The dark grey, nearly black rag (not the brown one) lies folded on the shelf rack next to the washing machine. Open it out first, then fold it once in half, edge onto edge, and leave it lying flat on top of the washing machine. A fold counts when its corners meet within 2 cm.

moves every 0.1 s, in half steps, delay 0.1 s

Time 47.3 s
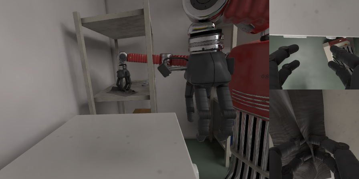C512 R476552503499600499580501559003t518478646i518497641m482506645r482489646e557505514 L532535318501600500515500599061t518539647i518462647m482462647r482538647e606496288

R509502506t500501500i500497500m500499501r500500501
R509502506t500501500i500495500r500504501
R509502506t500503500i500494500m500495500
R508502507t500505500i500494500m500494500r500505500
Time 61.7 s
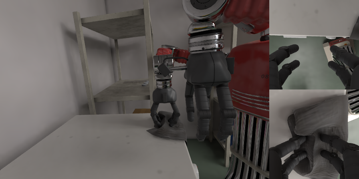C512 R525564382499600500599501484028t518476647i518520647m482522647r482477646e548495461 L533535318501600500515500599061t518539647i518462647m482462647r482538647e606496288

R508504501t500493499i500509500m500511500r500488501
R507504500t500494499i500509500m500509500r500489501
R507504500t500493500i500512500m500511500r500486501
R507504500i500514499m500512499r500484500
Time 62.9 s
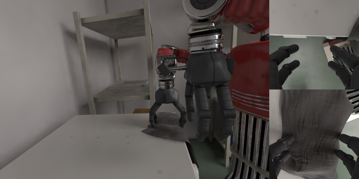C512 R527565382499600500599501485085t518454646i518555645m482552646r482442645e549494461 L533535318501600500515500599061t518539647i518462647m482462647r482538647e606496288

Rt500530495i500457494m500459494r500547495
Rt500535489i500446483m500447483r500557483
Rt500487502i500510501m500511501r500492501
Rt500472505i500531505m500531505r500469505
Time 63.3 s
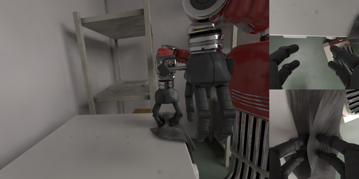C512 R527565382499600500599501484017t518482642i518516641m482515641r482483642e548495461 L532535318501600500515500599061t518539647i518462647m482462647r482538647e606496288

Ri500538508m500539507r500461507
Rt500482501i500520501m500524501r500475501
Rt500495500i500512500m500515500r500485499
Rt500499500i500510500m500512500r500489499
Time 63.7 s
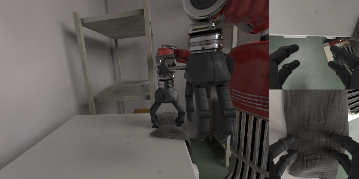C512 R526564382500600500599500484074t518453647i518543646m482544646r482453646e549494461 L532535318501600500515500599061t518539647i518462647m482462647r482538647e606496288

Ri500508500m500510500
Rr500498500
Rt500501500m500498500r500506501
Ri500501500m500493500r500508501
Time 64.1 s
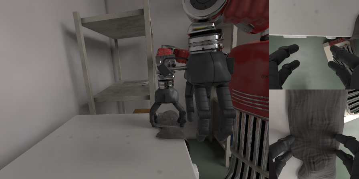C512 R527565382500600500599500484080t518454647i518550646m482554646r482445646e549495461 L532535318501600500515500599061t518539647i518462647m482462647r482538647e606496288

Ri500500501r500508501
Rm500493500
Ri500499501m500493501r500504500
Rt500499500i500498501m500494501
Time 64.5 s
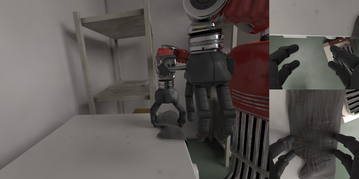C512 R527565382500600500599500484079t518454647i518549647m482550646r482452647e549494460 L533535318501600500515500599061t518539647i518462647m482462647r482538647e606496288

Rm500493501r500503500
Ri500498500
Ri500498500m500493500r500501500
Ri500497500m500493500r500499500
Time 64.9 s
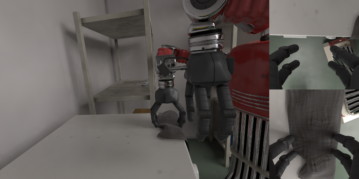C512 R527565382500600500599500485079t518454647i518548647m482548647r482454647e549495460 L533535318501600500515500599061t518539647i518462647m482462647r482538647e606496288

Rm500492500
Ri500497500
Rt500501500m500492500
Ri500496500
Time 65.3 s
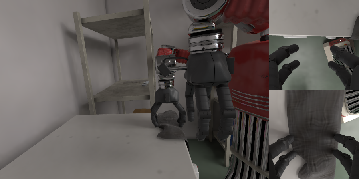C512 R527565382500600500599500485078t518453647i518548647m482548647r482454646e549495461 L533535318501600500515500599061t518539647i518462647m482462647r482538647e606496288

Rm500491500
Rr500501500
Ri500496500
Rt500501500m500491500
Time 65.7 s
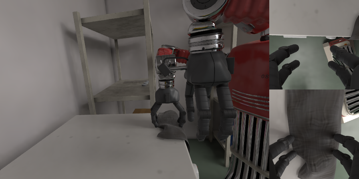C512 R527565382500600500599500485078t518454647i518547647m482548646r482454646e549495461 L533535318501600500515500599061t518539647i518462647m482462647r482538647e606496288

Ri500495500m500490500
R492502503
R484500505t500501500
R469502508500500500500m500490500
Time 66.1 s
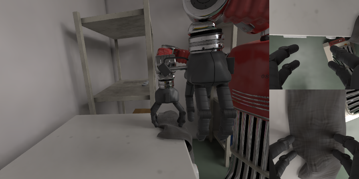C512 R527564382500600500599500485077t518454647i518547647m482546646r482454646e548495461 L533535318500600500515500599061t518539647i518462647m482462647r482538647e606496288

R459502508500498500500i500496500
R450500510501496502500m500497500
R443500510500494503500t500499500i500498500m500500501r500499500
R436500510500494503500i500499500
